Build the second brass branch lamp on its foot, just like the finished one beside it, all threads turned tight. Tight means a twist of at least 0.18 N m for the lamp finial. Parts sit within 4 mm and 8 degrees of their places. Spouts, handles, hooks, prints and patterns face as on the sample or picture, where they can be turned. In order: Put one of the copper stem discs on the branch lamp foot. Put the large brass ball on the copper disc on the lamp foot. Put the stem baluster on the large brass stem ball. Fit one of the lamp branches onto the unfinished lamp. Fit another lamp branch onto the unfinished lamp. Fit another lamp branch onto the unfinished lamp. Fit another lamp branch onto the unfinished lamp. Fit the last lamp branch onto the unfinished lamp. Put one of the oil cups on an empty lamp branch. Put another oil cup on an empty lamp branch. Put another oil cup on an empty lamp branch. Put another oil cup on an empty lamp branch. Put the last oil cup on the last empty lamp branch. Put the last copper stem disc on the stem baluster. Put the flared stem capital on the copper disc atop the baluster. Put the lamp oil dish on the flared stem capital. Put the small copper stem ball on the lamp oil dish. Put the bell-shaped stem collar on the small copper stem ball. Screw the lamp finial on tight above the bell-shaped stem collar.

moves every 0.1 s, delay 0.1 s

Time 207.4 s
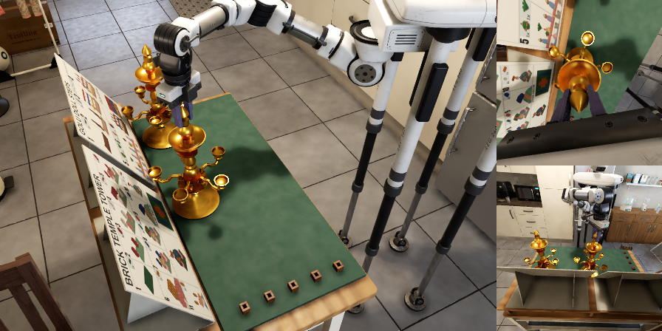C544 R456675477500600500573500568029e505633552

R501501500500552500500e499504502
R501501500500551500500
R501501500500545500500
R501501501500536500500
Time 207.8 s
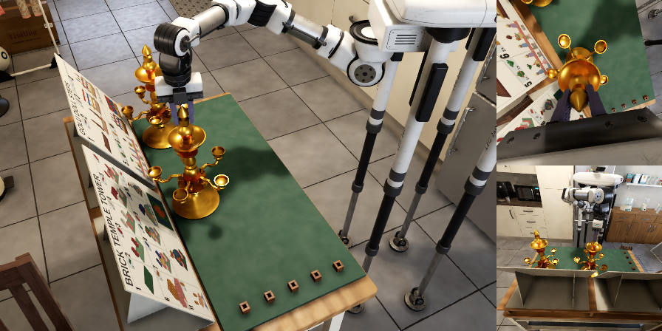C544 R456675477500600500600500502029e505632552

R501501501500521500500
hold
hold
hold
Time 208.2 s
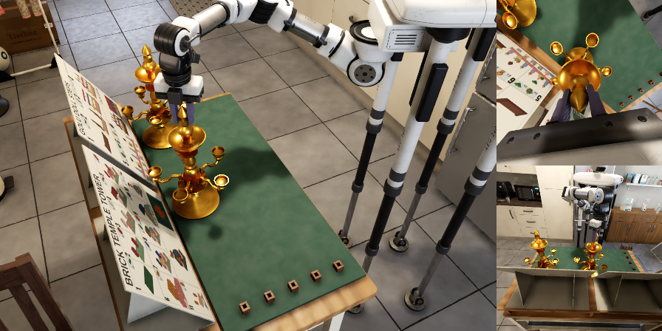C544 R456675477499600500599500484029e506631552

R501502500500499500510
hold
hold
hold
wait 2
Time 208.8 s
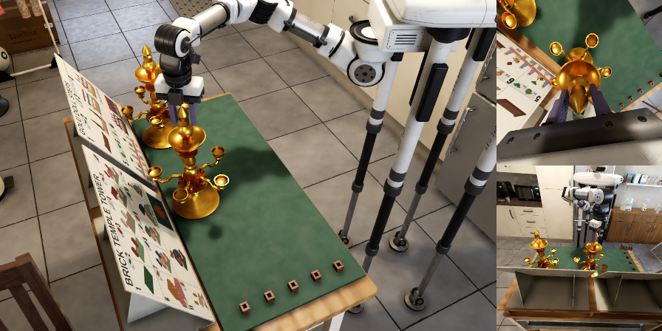C544 R456676478500600500599500484039e506631553

R500499500500491500500
R499499500500476500500
R499500500500462500500
R500500500500452500500
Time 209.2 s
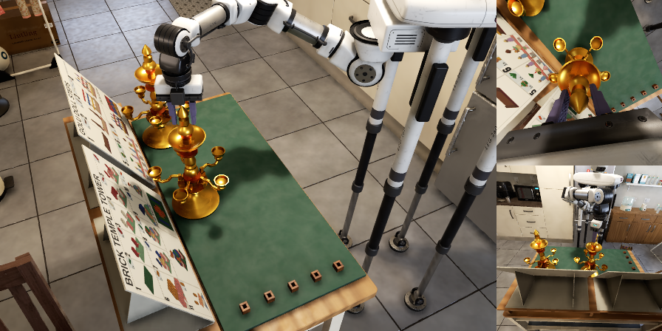C544 R456676478500600500599500516039e505633553

R501500500500448500500
R500499500500447500500
R500500500500447500500
R500500500500447500500
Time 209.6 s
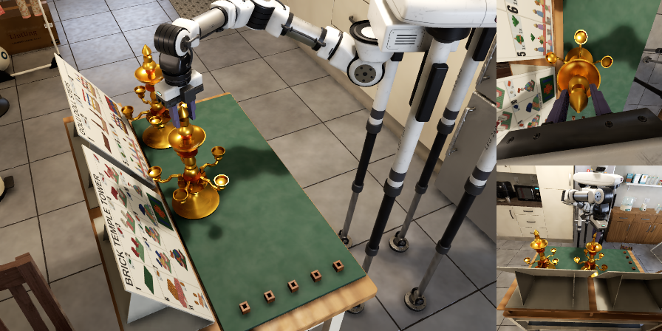C544 R456675478500600500567500574039e504636553

R500500500500447501500
R500500500500447500500
R500500500500447500500
R500500500500447500500
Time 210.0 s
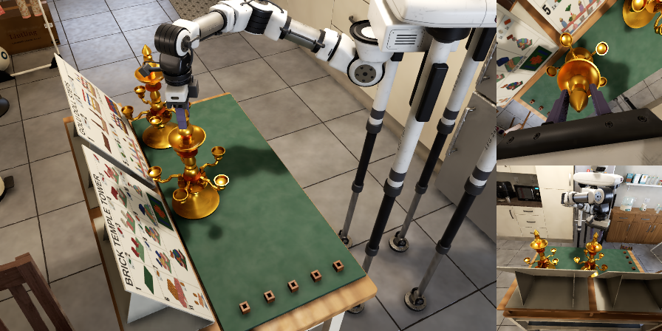C544 R456675478500600500486500599039e502640553

R500500500500447500500
R500499500500446500500e496511499
R500500500500446500500
R500501499500447500500e499503499
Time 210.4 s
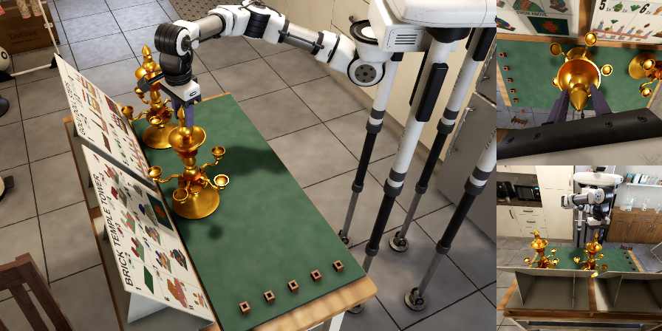C544 R456675478499600500420500560039e500644552

R500500500500447500500e502494500
R500499500500447500500
R500500500500447500500
R500501500500447500500
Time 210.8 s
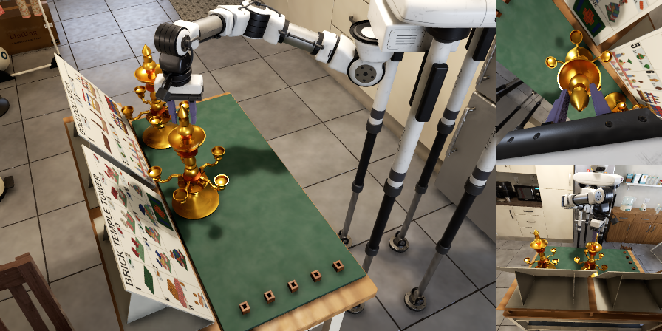C544 R456675477499600500401499486039e501644552

R500500500500447500500e502495501
R500500500500447500500
R500499500500447500500
R500500500500446500500
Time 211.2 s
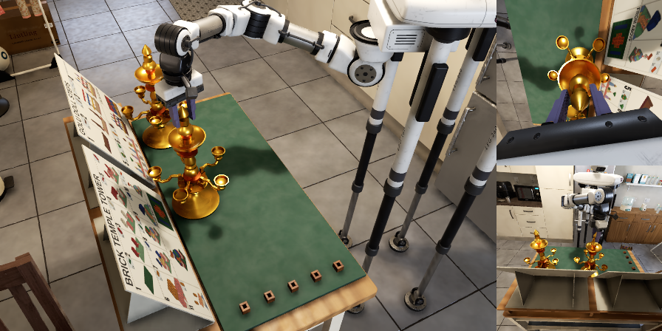C544 R456675478499600500432499427039e501643552

R500501500500447500500e500500500
R500500500500447500500e502494501
R500499500500447500500
R500500500500447500500
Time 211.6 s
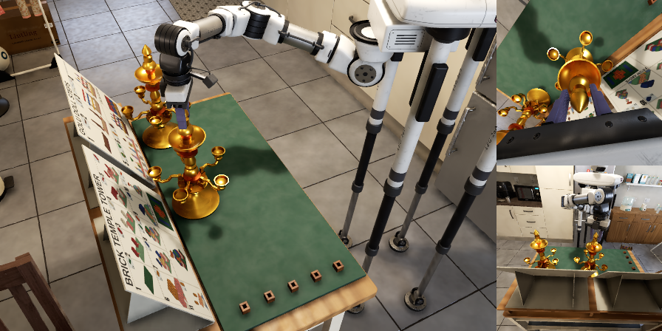C544 R456675477499600500514500401039e501643552

R500501500500451500500
R500500500500458500500
R500500500500471500500
R500500500500486500500
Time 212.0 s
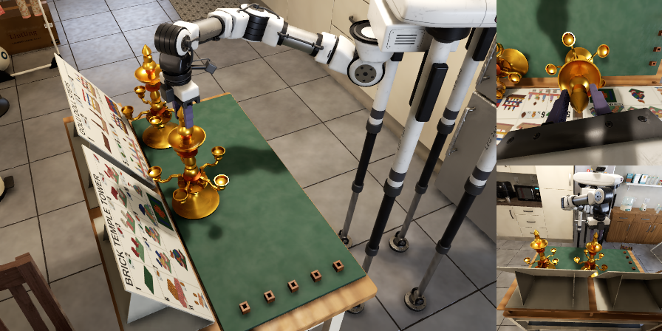C544 R456675478500600499567500426039e500645552

hold
hold
R500500500500501500461
hold
hold
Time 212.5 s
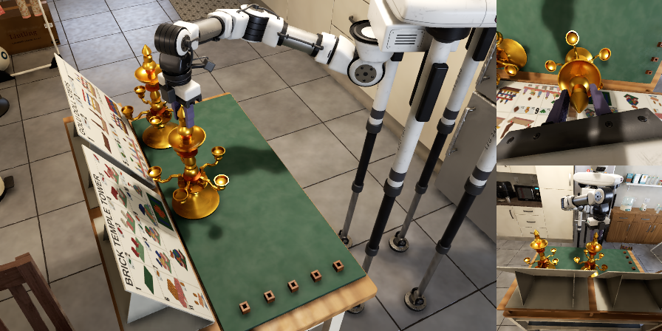C544 R456675478500600499570500428039e500646552

hold
hold
hold
R500500500500508500500
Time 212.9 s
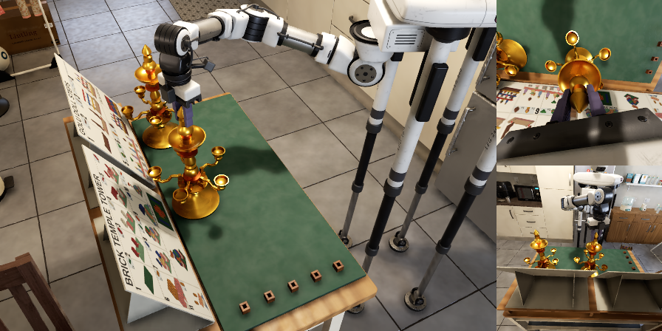C544 R456675478500600499569500428029e500646552

R500500500500524500500
R500500500500539500500
R500500500500548500500
R500500500500552500500
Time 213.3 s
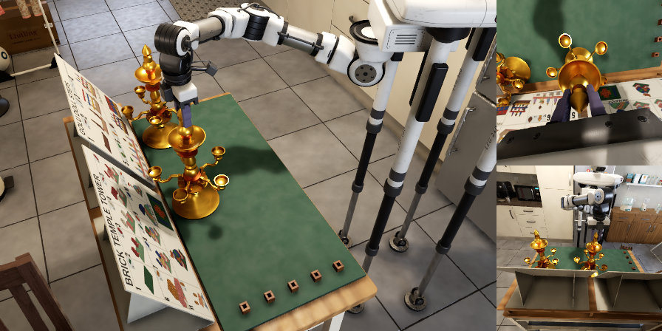C544 R456675477499600499535500406029e501644553

R500500500500553500500
R500500500500554500500
R500500500500554500500
R500501501500554500500
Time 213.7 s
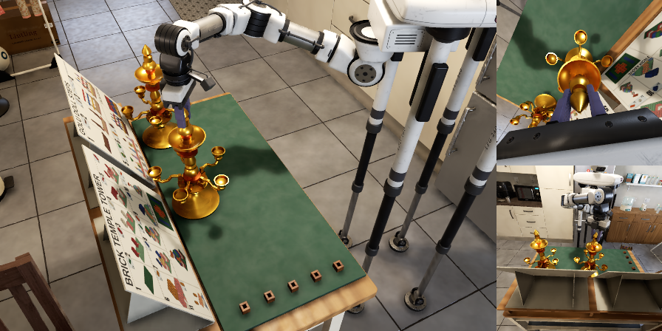C544 R456675477499600500459499409029e502641553

R500501501500554500500
R500501501500554499500
R500501501500553499500
R500501501500553500500
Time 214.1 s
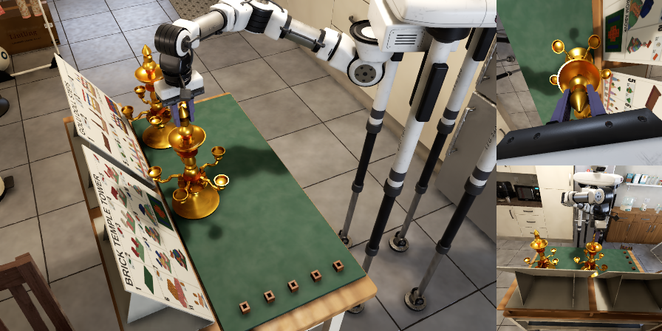C544 R456675477499600499406499465029e503637553

R500501501500554500500
R501501501500554499500
R501501501500554499500
R501501501500553499500e501498500
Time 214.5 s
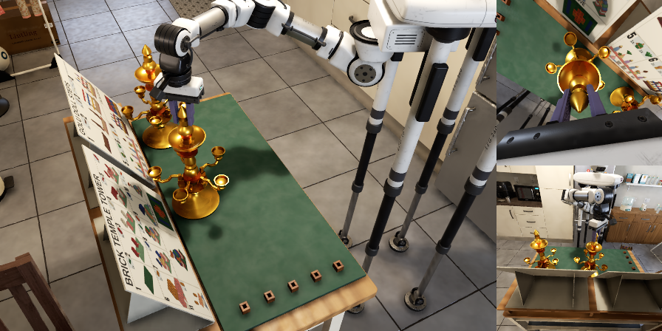C544 R456676477499600499406499533029e504634553

R501501501500553499500
R501501501500554499500e499503501
R501501501500554499500e498504501
R501501501500553499500
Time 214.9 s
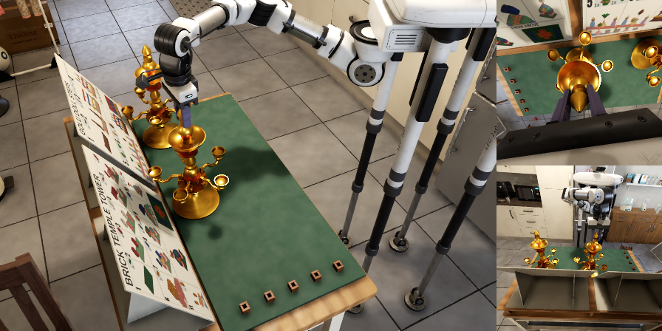C544 R456676477499600500457500590029e505633553

R501501500500553500500e500501501
R501501500500554500500e500503502
R501501500499554500500
R501501500499554500500e500501502
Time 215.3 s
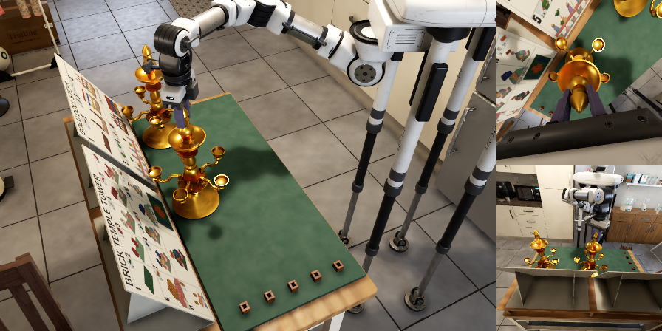C544 R456676478499600500543500590029e505632552

R501501500500553500500e499503502
R501501500500553500500
R501501500500554500500
R501501500500550500500
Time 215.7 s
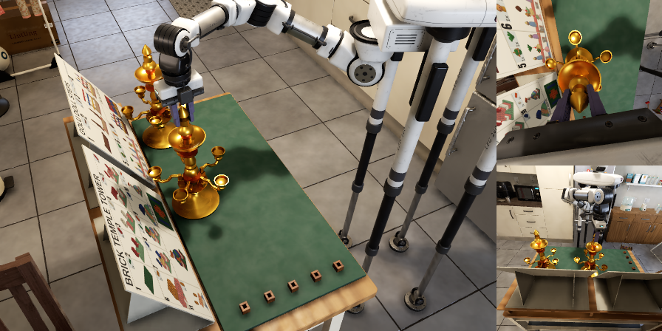C544 R456676478500600500590500543029e505632553

R501501500500542500500
R500501500500529500500
R500501500500513500500
hold
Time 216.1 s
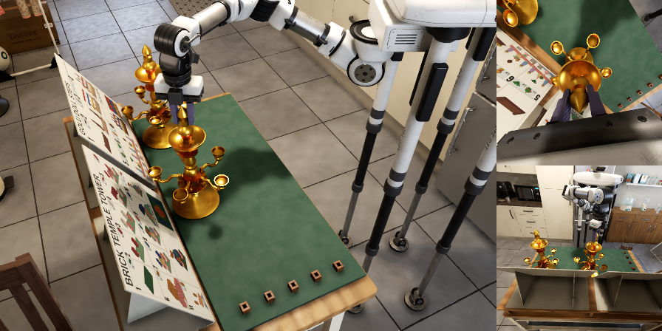C544 R456676478500600500598500481029e507628552

hold
R500501500500500500510
hold
hold
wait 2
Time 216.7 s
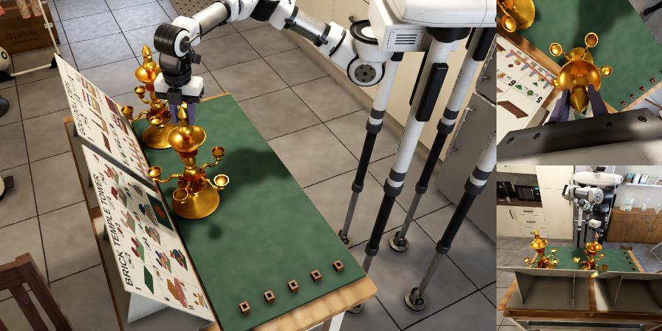C544 R456676478500600500598500481039e507628552

hold
R500499499500497500500
R500500499500484500500
R500500500500468500500
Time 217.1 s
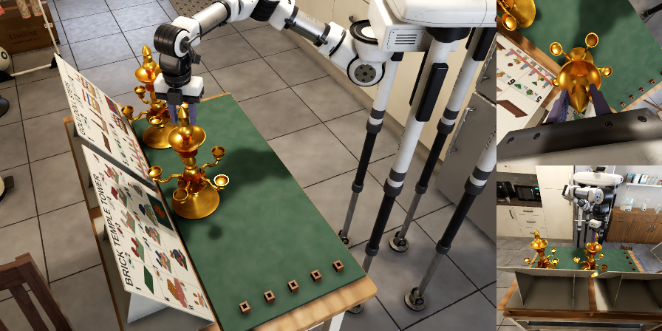C544 R456676477500600500599500485039e507628552

R500500501500456500500
R500500500500450500500
R500500500500448500500
R500500500500447500500
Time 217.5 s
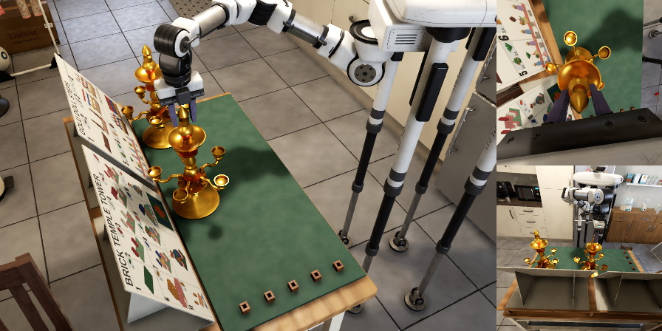C544 R456676478500600500583500556039e505633553

R500500500500446501500
R500500500500446500500
R500500500500447500500
R500500500500447500500
